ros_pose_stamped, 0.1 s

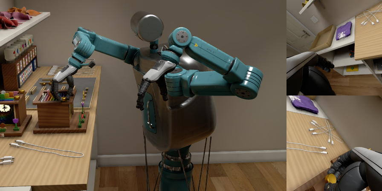R 537 43 154, -1 0 -100, 99 15 -1, 17, tips 14 32 124, 24 63 125, 6 64 124. L 297 469 246, 0 0 -100, -91 -42 0, 96, tips 15 12 123, 21 -106 124, 4 -106 125. Base. Camera 705 1598 638, -30 -91 -30, -95 31 1
right_pose: {position: {x: 0.5371, y: 0.0434, z: 0.1537}, orientation: {x: -0.653, y: -0.758, z: 0.003, w: 0.004}}
right_gripper: {position: 0.0169}
right_thumb: {thumb_x: 0.0145, thumb_y: 0.0318, thumb_z: 0.1237}
right_index: {index_x: 0.0239, index_y: 0.0633, index_z: 0.1249}
right_middle: {middle_x: 0.0064, middle_y: 0.0641, middle_z: 0.1243}
left_pose: {position: {x: 0.2969, y: 0.4693, z: 0.2461}, orientation: {x: 0.843, y: -0.537, z: -0.001, w: 0.001}}
left_gripper: {position: 0.0960}
left_thumb: {thumb_x: 0.0152, thumb_y: 0.0120, thumb_z: 0.1231}
left_index: {index_x: 0.0212, index_y: -0.1057, index_z: 0.1242}
left_middle: {middle_x: 0.0041, middle_y: -0.1062, middle_z: 0.1253}
base: {forward: 0.0000, left: 0.0000, turn_left: 0.000}

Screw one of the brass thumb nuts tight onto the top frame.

right_pose: {position: {x: 0.5379, y: 0.0440, z: 0.1547}, orientation: {x: -0.811, y: -0.584, z: 0.002, w: 0.000}}
right_gripper: {position: 0.0018}
right_thumb: {thumb_x: 0.0155, thumb_y: 0.0378, thumb_z: 0.1217}
right_index: {index_x: 0.0229, index_y: 0.0593, index_z: 0.1239}
right_middle: {middle_x: 0.0064, middle_y: 0.0611, middle_z: 0.1233}
left_pose: {position: {x: 0.2967, y: 0.4694, z: 0.2455}, orientation: {x: 0.843, y: -0.537, z: 0.000, w: 0.001}}
base: {forward: 0.0000, left: -0.0002, turn_left: 0.000}
